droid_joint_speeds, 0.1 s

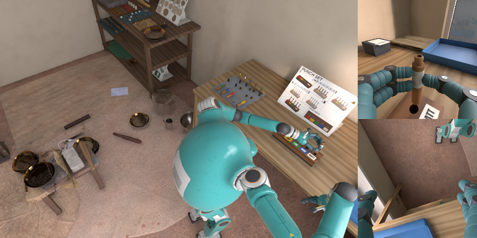R joints 121 120 -97 132 -71 93 124, 277 -403 238, 0 0 -100, 0 100 0, 126, tips 0 -75 146, 12 74 147, -12 74 147. L joints 53 25 -41 91 -160 27 -65, 630 -60 141, 73 -65 -20, -67 -74 -2, 11, tips 0 15 130, 12 -14 130, -12 -13 131. Torso joints 470. Base. Camera -410 -584 1306, 21 63 -75, 95 -31 0

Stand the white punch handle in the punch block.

[0.00, 0.00, 0.00, 0.00, 0.00, 0.00, 0.00, 0.00, 0.000, 0.000, 0.000, 0.000, 0.000, 0.000, 0.000, 0.000, 0.000, 0.00, 0.00, -0.02, -0.09, 0.02, -0.09, -0.02, 1.00, 0.000, 0.000, 0.000, 0.000, 0.000, 0.000, 0.000, 0.000, 0.000, 0.000, 0.000, 0.000, 0.00]
